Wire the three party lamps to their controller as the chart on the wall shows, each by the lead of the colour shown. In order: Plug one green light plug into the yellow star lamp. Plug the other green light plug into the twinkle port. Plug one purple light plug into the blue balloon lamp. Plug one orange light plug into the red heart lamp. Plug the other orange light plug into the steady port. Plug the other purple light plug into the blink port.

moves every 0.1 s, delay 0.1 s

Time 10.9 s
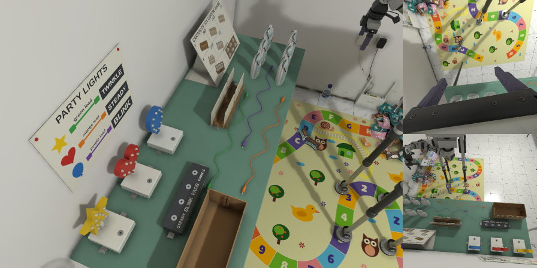C554 R695712543501600500473500404110e769692511

hold
B500501500
B501503500
B503507500
B505511500
B506514500
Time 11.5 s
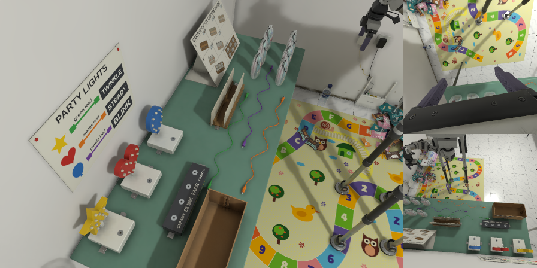C554 R693712541501600500473500404110e767692509

B507517500
B508520500
B510524500
B511527500
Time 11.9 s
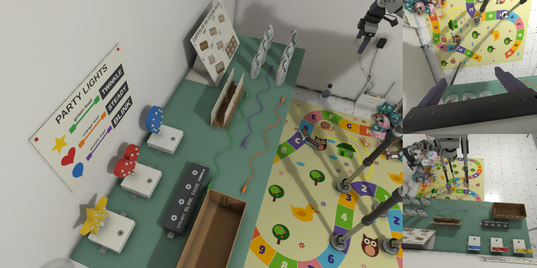C554 R688712535501600500473500404110e761692501

B512529500
B513532500
B514534500
B515537500
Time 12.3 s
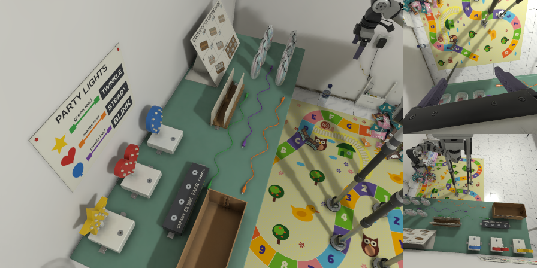C554 R679712524501600500473500404110e752692490

B516539500
B517540500
B517541500
B518543500
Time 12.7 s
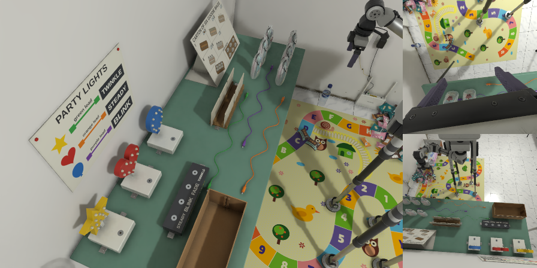C554 R669712511501600500473500404110e744692479

B518544500
B519545500
B519545500
B519546500
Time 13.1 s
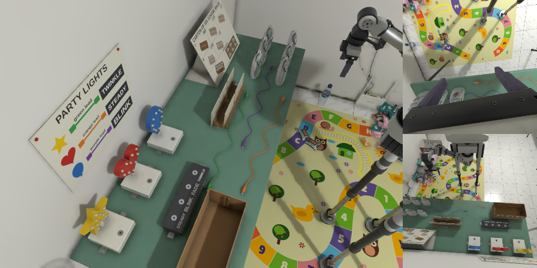C554 R655712493501600500473500404110e727692459

B518546500
B518545500
B518544500
B518543500
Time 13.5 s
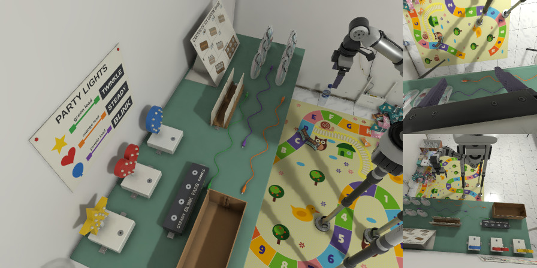C554 R642712476501600500473500404110e715692442

B518543500
B517541501
B516540501
B516538500
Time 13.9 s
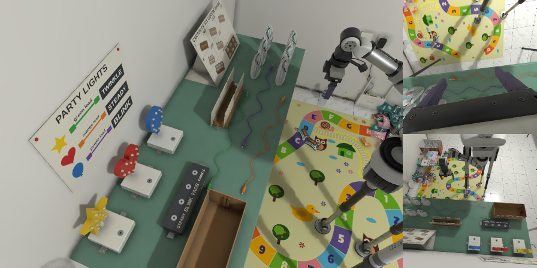C554 R630712461501600500473500404110e702692427

B515535499
B514533500
B513531500
B511528500
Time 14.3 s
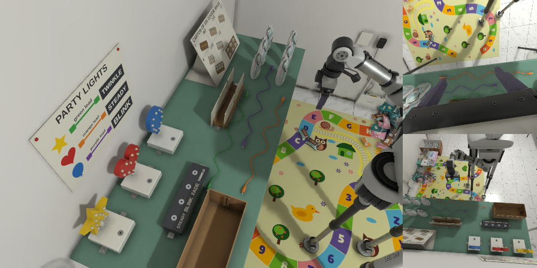C554 R620712448501600500473500404110e693692415

B510525500
B509522500
B508519500
B507515500
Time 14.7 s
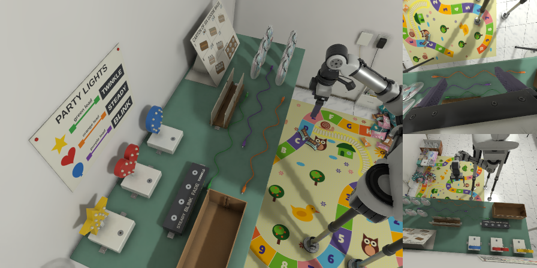C554 R613712439501600500473500404110e686692407

B505512500
B503509500
B502506500
hold
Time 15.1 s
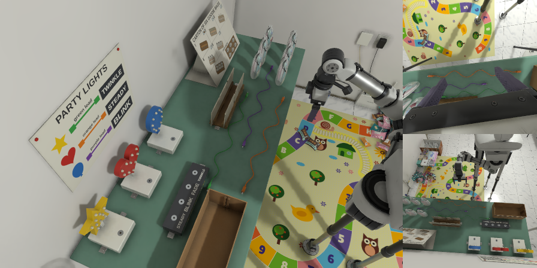C554 R610712435501600500473500404110e684692403

hold
hold
hold
hold
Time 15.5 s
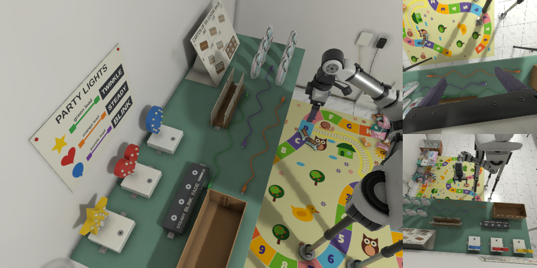C554 R609712435501600500473500404110e684692403

R493502497500500500460
R485505493501500500460e498490500
R472510486506501500460e498470495
R462514481511502500460e495455492
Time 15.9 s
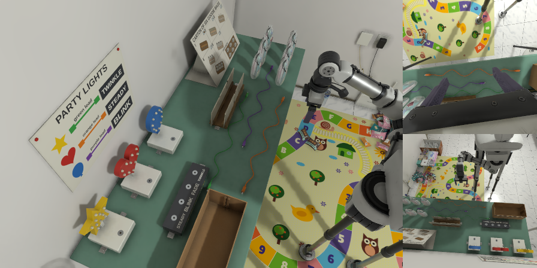C554 R605713433501600502472502404093e683691403

R456517477517501501460e488457495
R454518477522497502460e481479506
R456517477521487504460e481500513
R458515479516478505465e485510514
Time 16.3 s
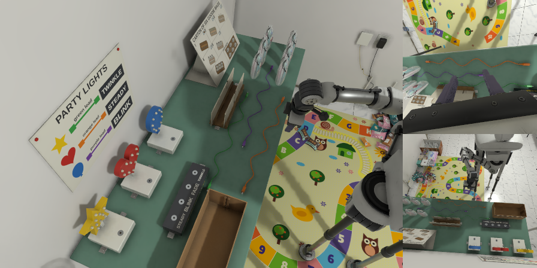C554 R584721422497595531478530407043e676676404

R461514480510472506500e489515512
R461515479505468505500e491521513
R461515479502467505500e490525513
R461515480500467505500e488528513
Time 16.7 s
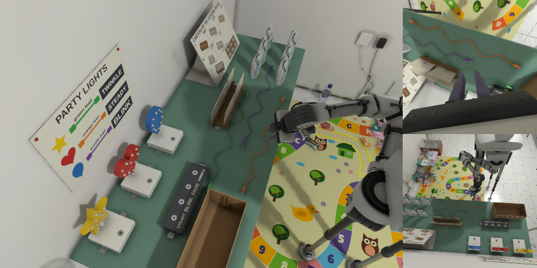C554 R567728413475591534518539409022e670684410

R462516480497467504500e486528513
R462516480495467503500
R462517480493467503500
R462517480490468502500
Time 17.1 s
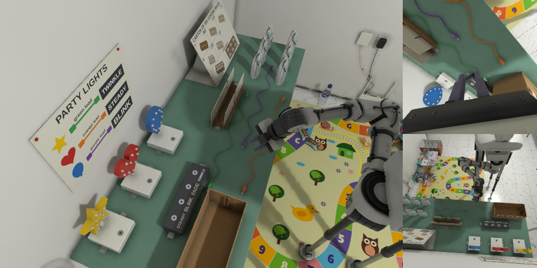C554 R553734405460591515553536423022e665693414

R463518481487470501500
R464519481484472500500e461531512
R464522481479477499500e455533509
R463526481476482498500e451534506
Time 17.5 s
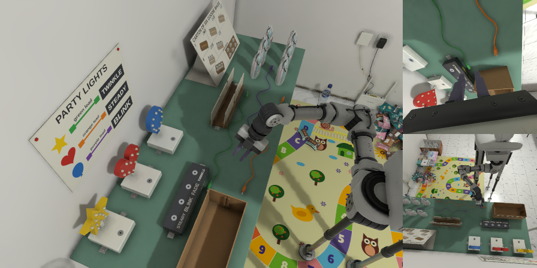C554 R537742397461589477581522446022e650707420

R462533480477487497500
R463538480480492497500
R468537481487497498500
R474533484494499499500e474519495
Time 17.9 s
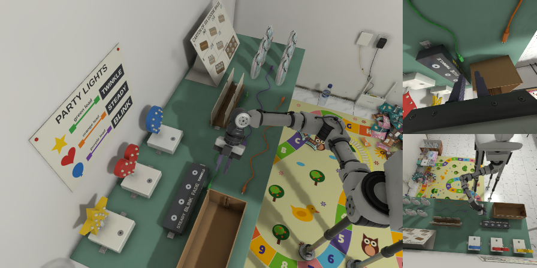C554 R521756388472578444590502457022e629722421

R482523490e483509497
R489514494e490505498
R495507497
hold
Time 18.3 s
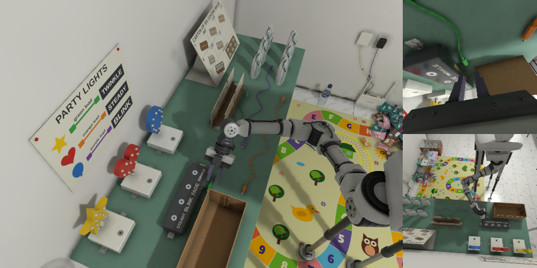C554 R514766383473577442591500458022e620728419

R500500501
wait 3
R500501500
R499503499500498500500
R498505499500497500500
